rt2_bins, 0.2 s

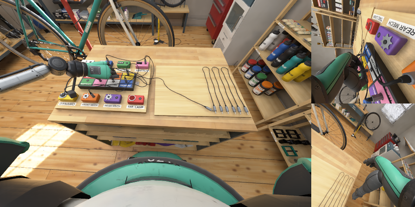R 573 -301 430, 0 0 -100, 100 0 0, 96, tips 15 -12 123, 21 106 124, 4 106 125, -13 107 122, -28 104 102. L 519 256 69, 63 -7 -77, 1 100 -8, 1, tips 19 -35 106, 18 -57 108, 6 -45 62, -10 -43 56, -22 -42 51. Base. Head 3 53. Camera 121 4 472, 51 3 -86, 5 -100 -1

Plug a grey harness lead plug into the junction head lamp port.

0 128 128 128 128 128 128 0 128 128 128 128 128 128 128 128 128 128 128 128 128 128 128 124 128 127 130 137 128 255 128 128 128 128 128 128 128 128 128 128 128 128 128 128 128 128 128 128 128 128
